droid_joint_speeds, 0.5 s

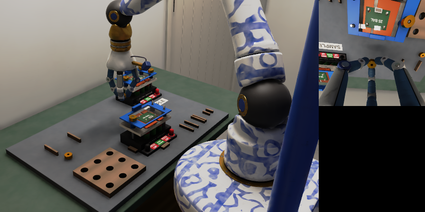R joints 38 33 45 103 -28 56 -47, 515 -34 137, 0 0 -100, 41 91 0, 17, tips 0 -16 146, 14 8 146, -15 8 146. Torso joints 516. Base. Camera -161 666 630, 53 -70 -48, -79 -61 2

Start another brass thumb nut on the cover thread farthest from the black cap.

[0.72, -0.07, 0.61, 0.33, -0.17, 0.05, -1.88, 0.98, 0.000, 0.000, 0.000, 0.000, 0.000, 0.000, 0.000, 0.000, 0.000, 0.001, 0.000, 0.000, 0.000]
